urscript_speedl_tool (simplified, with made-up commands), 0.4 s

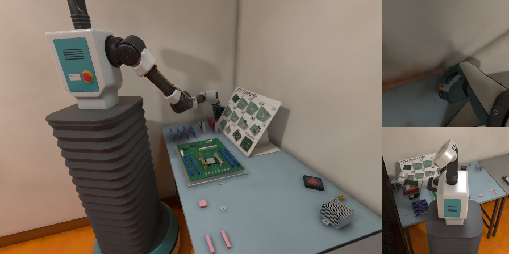R 175 482 1240, 2 100 2, 58 -3 82, 24, tips 15 27 125, 24 66 125, 6 66 126, -10 41 66, -21 39 59. Base. Camera 510, -2 41 91, 100 6 0

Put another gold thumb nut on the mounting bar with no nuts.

speedl(in_tool([-0.001, 0.001, 0.023, 0.00, 0.00, 0.00]), a=5)
rq_move(192)
set_thumb([0.000, 0.000, 0.000])
set_index([0.000, 0.000, 0.000])
set_middle([0.000, 0.000, 0.000])
set_ring([0.000, 0.000, 0.000])
set_little([0.000, 0.000, 0.000])
set_base([0.000, 0.000, 0.000])
